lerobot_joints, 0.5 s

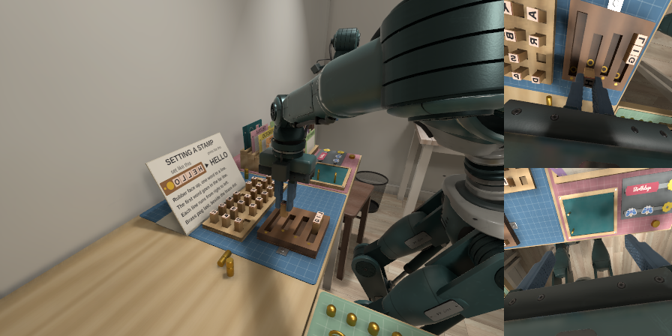R joints 95 40 -77 126 102 -101 88, 331 -118 231, 0 0 -100, 0 -100 0, 110. L joints 105 58 -119 118 -91 72 -38, 396 254 90, 1 0 -100, -100 10 -1, 15. Torso joints 380. Base. Camera 281 717 387, 35 -84 -40, -92 -38 -1
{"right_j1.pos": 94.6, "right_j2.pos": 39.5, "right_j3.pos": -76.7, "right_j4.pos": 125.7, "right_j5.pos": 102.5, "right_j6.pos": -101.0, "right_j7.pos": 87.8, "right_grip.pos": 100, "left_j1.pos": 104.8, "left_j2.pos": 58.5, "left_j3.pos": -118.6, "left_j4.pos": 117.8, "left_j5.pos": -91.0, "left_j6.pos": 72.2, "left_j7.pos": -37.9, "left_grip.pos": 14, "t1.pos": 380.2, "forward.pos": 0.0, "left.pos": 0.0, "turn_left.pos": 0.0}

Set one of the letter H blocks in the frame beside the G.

{"right_j1.pos": 94.6, "right_j2.pos": 39.5, "right_j3.pos": -76.7, "right_j4.pos": 125.7, "right_j5.pos": 102.5, "right_j6.pos": -101.0, "right_j7.pos": 87.8, "right_grip.pos": 100, "left_j1.pos": 101.3, "left_j2.pos": 64.1, "left_j3.pos": -121.6, "left_j4.pos": 131.3, "left_j5.pos": -100.9, "left_j6.pos": 70.7, "left_j7.pos": -27.7, "left_grip.pos": 0, "t1.pos": 380.2, "forward.pos": -0.1, "left.pos": -0.1, "turn_left.pos": 0.0}
